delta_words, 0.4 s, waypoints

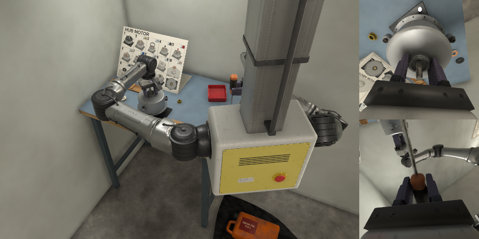R 212 914 1141, -99 0 -10, 10 0 -99, 31. L -187 984 1221, 0 100 0, -92 0 -38, 44. Base. Camera 1922, -3 69 72, 100 4 0

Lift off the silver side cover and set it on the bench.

R right 0 tipaway 0 close 6 L up 10 near 1 tipaway 0 close 10 B500500500
